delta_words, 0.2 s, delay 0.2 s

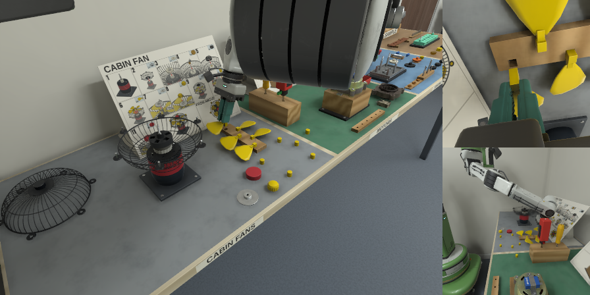R -22 471 811, -26 94 -22, 64 0 -77, 9. Base. Camera 531, -4 59 81, 100 7 0

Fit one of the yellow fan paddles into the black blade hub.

R left 16 up 99 near 23 ccw 9 close 9 B500500500
